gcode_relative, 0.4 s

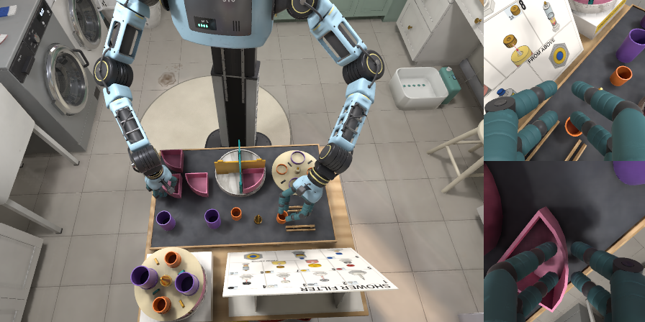R 518 -157 51, 0 0 -100, 80 -60 0, 13, tips 19 -15 131, 19 14 131, -19 15 131, -19 -15 131. L 584 280 167, 54 -46 -71, -64 -77 0, 14, tips 18 15 131, 19 -15 131, -19 -15 131, -19 15 131. Base. Camera 886 197 1034, -47 -8 -88, -15 99 -1

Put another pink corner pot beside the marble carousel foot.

T1 G91 G1 X0.3 Y-0.4 Z-0.3 A-0.1 B0.1 C1.0 S0.3
T1 M100 (thumb) 0.0 10.5 0.1
T1 M100 (index) 0.0 -8.1 0.0
T1 M100 (middle) 0.0 -7.7 0.0
T1 M100 (ring) 0.0 8.3 0.0
